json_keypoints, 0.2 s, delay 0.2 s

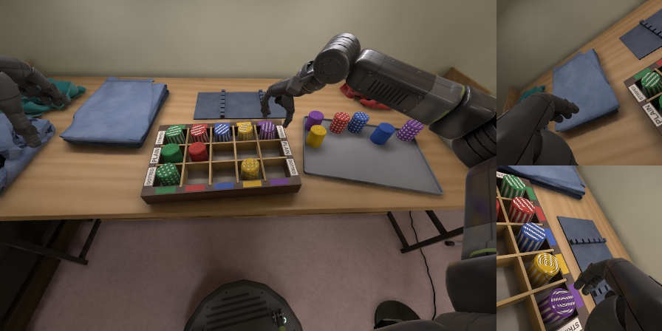R 581 -197 115, 0 0 -100, 84 54 0, 57, tips 15 11 124, 24 83 125, 7 83 125, -10 40 66, -22 39 59. L 497 284 237, 0 0 -100, -100 0 0, 96, tips 15 12 123, 21 -106 124, 4 -106 125, -13 -107 122, -28 -104 102. Base. Head -11 43. Camera 155 -16 466, 59 -14 -79, -19 -98 3
{"right": {"points": [580.7, -196.9, 235.2, 548.4, -217.7, 115.1, 613.5, -175.8, 115.3], "thumb": [14.6, 10.6, 124.5], "index": [23.5, 83.0, 125.2], "middle": [6.7, 83.1, 125.2], "ring": [-9.7, 40.1, 66.1], "little": [-21.6, 39.3, 59.1]}, "left": {"points": [496.8, 284.6, 356.9, 438.6, 284.4, 237.0, 554.6, 284.4, 236.8], "thumb": [15.1, 12.0, 123.1], "index": [21.1, -105.7, 124.2], "middle": [4.0, -106.2, 125.3], "ring": [-12.5, -106.9, 121.5], "little": [-28.1, -104.4, 102.2]}, "base": [0.0, 0.0, 0.000], "head": [-0.197, 0.753]}

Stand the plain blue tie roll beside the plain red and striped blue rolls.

{"right": {"points": [567.4, -306.1, 234.6, 534.2, -326.4, 114.7, 601.1, -287.1, 114.6], "thumb": [14.7, 11.3, 124.5], "index": [23.6, 82.8, 125.2], "middle": [6.7, 82.9, 125.2], "ring": [-9.7, 39.8, 65.4], "little": [-21.4, 39.3, 59.1]}, "left": {"points": [496.7, 284.3, 357.0, 438.5, 284.1, 237.0, 554.5, 284.2, 236.9]}, "base": [0.1, -0.2, 0.000]}
